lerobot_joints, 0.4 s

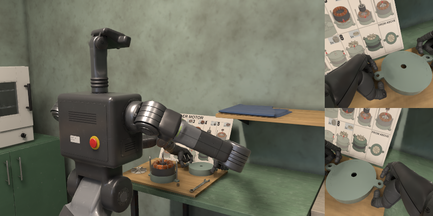R joints 51 45 -65 83 55 -35 48, 585 -195 34, 6 44 -90, 100 -2 5, 22, tips 16 21 106, 17 73 107, 6 43 74, -10 40 66, -22 39 60. L joints 46 11 -55 75 23 -53 62, 585 -43 32, 5 -43 -90, -100 -2 -5, 22, tips 16 -21 106, 17 -72 107, 6 -44 74, -10 -40 66, -22 -40 59. Torso joints 322. Base. Camera -832 -853 595, 82 56 -15, 56 -83 -2
{"right_j1.pos": 51.3, "right_j2.pos": 44.7, "right_j3.pos": -65.3, "right_j4.pos": 82.7, "right_j5.pos": 55.3, "right_j6.pos": -35.2, "right_j7.pos": 48.1, "right_grip.pos": 23, "right_thumb_x.pos": 16.3, "right_thumb_y.pos": 20.8, "right_thumb_z.pos": 106.2, "right_index_x.pos": 16.5, "right_index_y.pos": 73.3, "right_index_z.pos": 107.1, "right_middle_x.pos": 6.3, "right_middle_y.pos": 43.3, "right_middle_z.pos": 74.1, "right_ring_x.pos": -9.9, "right_ring_y.pos": 40.4, "right_ring_z.pos": 66.1, "right_little_x.pos": -21.7, "right_little_y.pos": 39.3, "right_little_z.pos": 59.5, "left_j1.pos": 46.2, "left_j2.pos": 10.5, "left_j3.pos": -55.1, "left_j4.pos": 74.7, "left_j5.pos": 23.4, "left_j6.pos": -52.7, "left_j7.pos": 61.6, "left_grip.pos": 23, "left_thumb_x.pos": 16.3, "left_thumb_y.pos": -21.3, "left_thumb_z.pos": 106.4, "left_index_x.pos": 16.6, "left_index_y.pos": -72.3, "left_index_z.pos": 107.3, "left_middle_x.pos": 6.5, "left_middle_y.pos": -43.6, "left_middle_z.pos": 74.3, "left_ring_x.pos": -10.3, "left_ring_y.pos": -40.1, "left_ring_z.pos": 65.9, "left_little_x.pos": -21.6, "left_little_y.pos": -39.6, "left_little_z.pos": 59.1, "t1.pos": 322.3, "forward.pos": 0.0, "left.pos": 0.0, "turn_left.pos": 0.0}

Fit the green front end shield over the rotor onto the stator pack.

{"right_j1.pos": 51.3, "right_j2.pos": 44.7, "right_j3.pos": -65.3, "right_j4.pos": 82.7, "right_j5.pos": 55.2, "right_j6.pos": -35.2, "right_j7.pos": 48.2, "right_grip.pos": 16, "right_thumb_x.pos": 17.3, "right_thumb_y.pos": 25.8, "right_thumb_z.pos": 106.2, "right_index_x.pos": 17.5, "right_index_y.pos": 69.3, "right_index_z.pos": 107.1, "right_middle_x.pos": 6.3, "right_middle_y.pos": 43.3, "right_middle_z.pos": 74.2, "right_ring_x.pos": -9.9, "right_ring_y.pos": 40.4, "right_ring_z.pos": 66.2, "right_little_x.pos": -21.5, "right_little_y.pos": 39.3, "right_little_z.pos": 59.6, "left_j1.pos": 46.3, "left_j2.pos": 10.4, "left_j3.pos": -55.1, "left_j4.pos": 74.5, "left_j5.pos": 23.3, "left_j6.pos": -52.5, "left_j7.pos": 61.5, "left_grip.pos": 16, "left_thumb_x.pos": 17.2, "left_thumb_y.pos": -25.6, "left_thumb_z.pos": 106.4, "left_index_x.pos": 17.6, "left_index_y.pos": -68.5, "left_index_z.pos": 107.3, "left_middle_x.pos": 6.5, "left_middle_y.pos": -43.6, "left_middle_z.pos": 74.5, "left_ring_x.pos": -9.8, "left_ring_y.pos": -40.1, "left_ring_z.pos": 66.6, "left_little_x.pos": -21.3, "left_little_y.pos": -39.5, "left_little_z.pos": 58.5, "t1.pos": 322.3, "forward.pos": 0.0, "left.pos": 0.1, "turn_left.pos": 0.0}
